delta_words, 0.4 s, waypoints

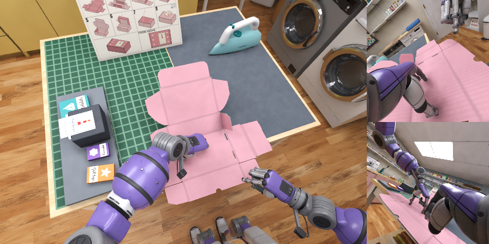R 252 653 107, -63 70 34, -54 -71 45, 0, tips 21 44 80, 18 48 124, 6 44 74, -10 40 66. L 87 703 211, 0 100 1, -87 1 -49, 50, tips 13 -2 124, 14 -90 125, 6 -44 73, -10 -41 65. Base. Camera 719, 6 90 44, 100 -6 0

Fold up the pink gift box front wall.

R left 44 down 66 near 49 tipaway 16 cw 3 tipleft 13t500500500i499500500m500500500r500500500 L left 1 down 8 near 3 tipnear 1 open 1t501501500i500498500m500500500r500500499 B500500500
